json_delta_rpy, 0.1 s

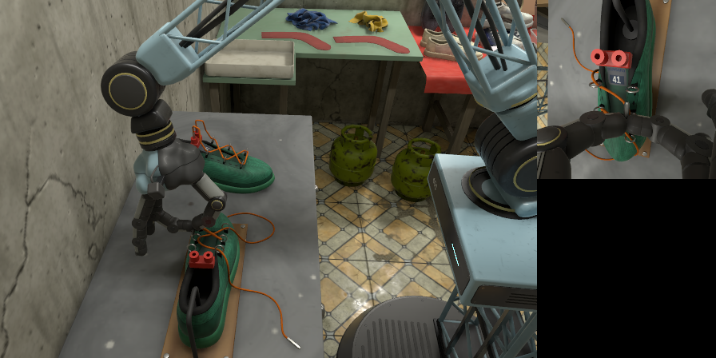R 665 183 123, -26 16 -95, 96 10 -25, 0, tips 0 -11 158, 30 97 175, 0 9 160, -30 100 174. Camera 481 700 701, 7 -75 -65, -99 -10 1

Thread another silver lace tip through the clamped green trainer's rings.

{"arm": {"position": {"x": -0.1, "y": -0.3, "z": -4.0}, "rotation": {"roll": 0.2, "pitch": 0.6, "yaw": 0.1}, "thumb": {"thumb_x": 0.0, "thumb_y": -0.9, "thumb_z": 1.1}, "middle": {"middle_x": 0.0, "middle_y": 1.5, "middle_z": 1.6}, "ring": {"ring_x": 0.0, "ring_y": -1.2, "ring_z": 0.3}}}
